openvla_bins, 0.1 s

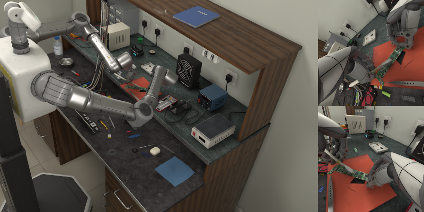R -60 -102 1959, -57 60 57, 11 -63 77, 0, tips 19 46 122, 21 57 124, 7 48 68, -11 46 61. L -181 -151 1945, -27 70 66, -38 56 -74, 6, tips 16 -38 134, 25 -60 135, 6 -60 135, -11 -60 131. Base. Camera 1341, 9 -77 -63

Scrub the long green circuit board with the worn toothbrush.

128 128 128 128 128 128 0 128 128 128 128 128 128 128 128 128 128 128 128 128 129 130 128 128 128 0 128 128 128 128 128 128 128 128 128 128 128 128 128 128 128
